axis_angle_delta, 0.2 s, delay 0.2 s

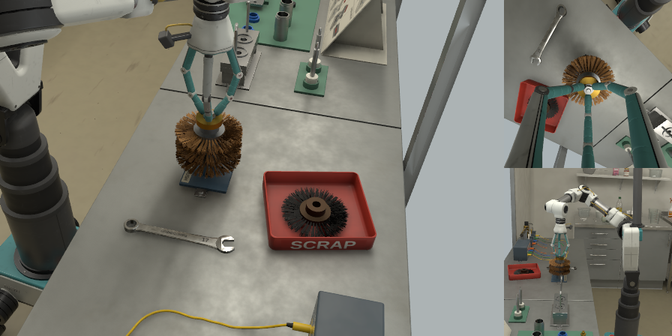R 467 22 166, 0 0 -100, -27 96 0, 17, tips 0 -15 199, 13 8 200, -13 8 199. Base. Camera 764 -742 767, -19 72 -67, 95 32 7

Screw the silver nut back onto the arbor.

position: 0.0 0.0 -0.1; rotation: 0.00 -0.01 1.00 57.1; gripper: 2.3; thumb: 0.0 -0.3 0.0; index: 0.2 0.1 0.0; middle: -0.3 0.2 0.0
base: 0.0 0.0 0.0
